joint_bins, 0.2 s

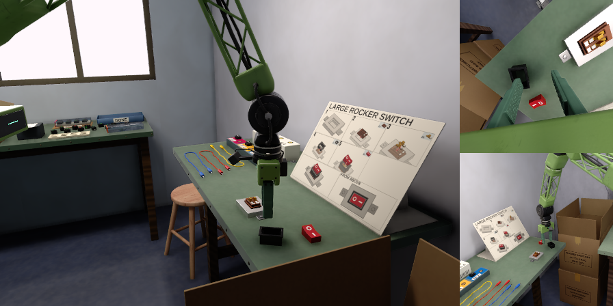R joints 13 59 97 0 24 -2, 886 -184 62, 0 0 -100, 18 98 0, 54. Torso joints 816. Base. Camera 717 -850 422, 12 95 -30, 99 -13 -2

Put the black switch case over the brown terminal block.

135 131 124 129 129 136 134 128 128 128 128
